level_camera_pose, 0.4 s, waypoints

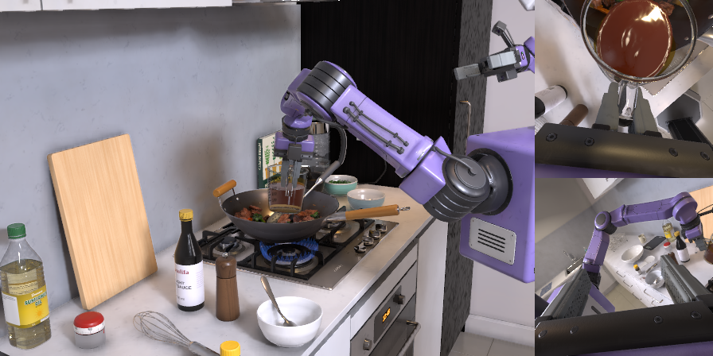R 489 155 1509, -85 9 -52, -47 33 82, 94. L 47 436 1547, -13 98 16, 99 12 3, 17. Camera 700, 0 27 96, 100 2 0
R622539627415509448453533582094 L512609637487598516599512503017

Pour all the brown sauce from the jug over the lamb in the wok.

R623539627415509448453533582094 L508605638484599505598517490000
